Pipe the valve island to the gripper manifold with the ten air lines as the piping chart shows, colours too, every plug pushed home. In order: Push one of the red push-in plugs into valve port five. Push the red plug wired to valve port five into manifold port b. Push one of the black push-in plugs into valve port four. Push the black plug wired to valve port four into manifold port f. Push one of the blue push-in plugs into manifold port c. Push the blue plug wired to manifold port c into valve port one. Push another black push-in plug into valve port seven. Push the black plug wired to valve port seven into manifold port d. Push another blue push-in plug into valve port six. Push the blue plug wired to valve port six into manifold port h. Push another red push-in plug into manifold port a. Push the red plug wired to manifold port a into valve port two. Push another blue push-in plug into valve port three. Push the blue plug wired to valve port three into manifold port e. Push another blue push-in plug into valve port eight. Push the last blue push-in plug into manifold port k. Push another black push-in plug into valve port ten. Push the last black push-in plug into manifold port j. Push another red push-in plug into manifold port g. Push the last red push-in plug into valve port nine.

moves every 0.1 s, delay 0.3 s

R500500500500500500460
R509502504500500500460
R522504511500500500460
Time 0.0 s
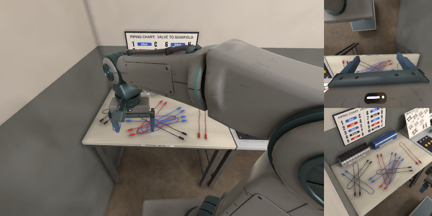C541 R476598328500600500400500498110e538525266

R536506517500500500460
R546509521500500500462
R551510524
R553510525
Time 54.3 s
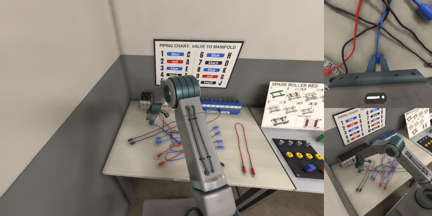C541 R483680409482598509457500410012e516565340

hold
hold
hold
hold
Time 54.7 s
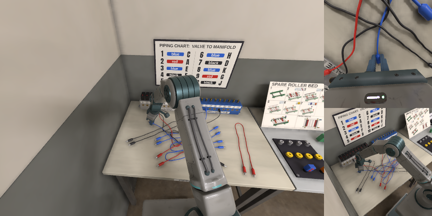C541 R483680409482598509457500410012e516565340

R498486501500501500500
R497472503500505500500
R494465508500516500500
R491467513500526500500
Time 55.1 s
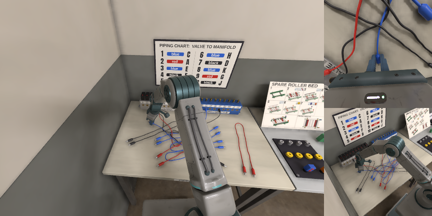C541 R483679409482598508457500410012e516565340

R487474516500530500500e474497488
R486480518500531500500
R485486521501532500500
R484491522501532500500
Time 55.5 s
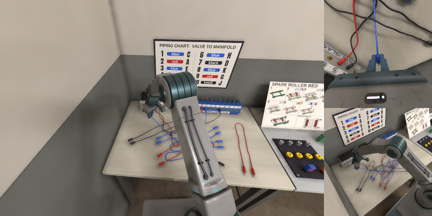C541 R480665413485598513434500425012e512560335

R483494523501531500500
R482496524501531500500
R481500527501531501500
R481505528501528501500
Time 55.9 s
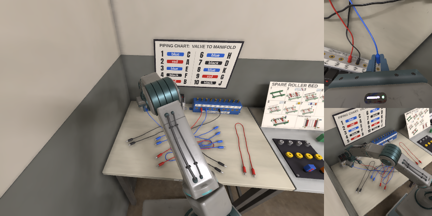C541 R473659422493598519407500464012e500564333

R487515522500517500500
R494524513500506500500
R499524506
R500519503
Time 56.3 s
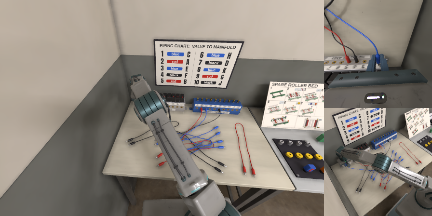C541 R465660433501598521400500506012e491580338

R501510501
hold
hold
hold
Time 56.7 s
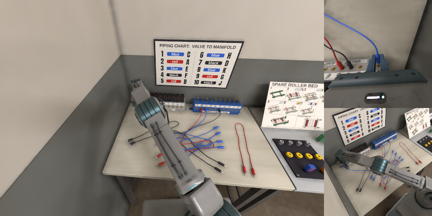C541 R464670436502598521400500508012e490590342

hold
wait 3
R500500502
R500501504
R500501506
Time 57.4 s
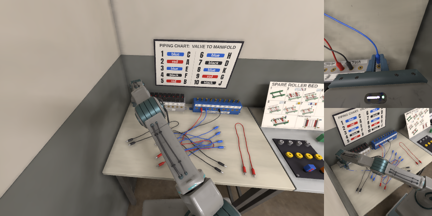C541 R464670436502598521400500508012e490590342

R500500508
R501500509
R501500511
R500500512
